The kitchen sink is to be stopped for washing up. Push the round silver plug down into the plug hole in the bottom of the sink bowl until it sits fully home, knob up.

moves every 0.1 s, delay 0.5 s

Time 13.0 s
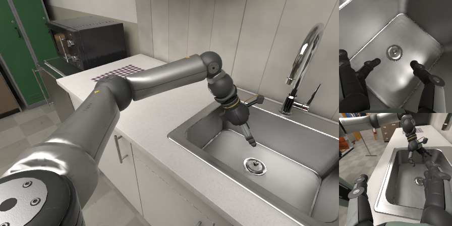C536 R601575315421536549554504584126t500425645i523574647m500574647r477574647e631563209 L569617380556582495492500400069t500544645i523399630m500457647r477401632e460564359

L500499499
hold
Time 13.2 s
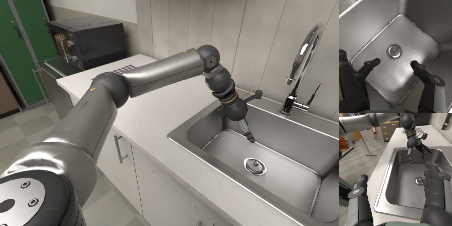C536 R601575315421536549554505584126t500425645i523574647m500574647r477574647e631563209 L567613380556583495491500400070t500545645i523398629m500457647r477400632e458562359

hold
hold
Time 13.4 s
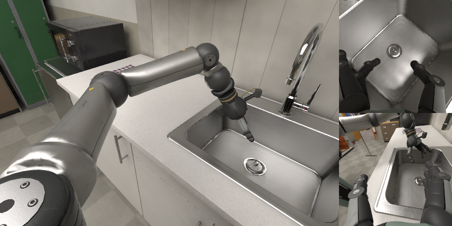C536 R601575315421536549554505584126t500425645i523574647m500574647r477574647e631563209 L566612380556583495491500400070t500545645i523398629m500457647r477400631e458562359

hold
hold
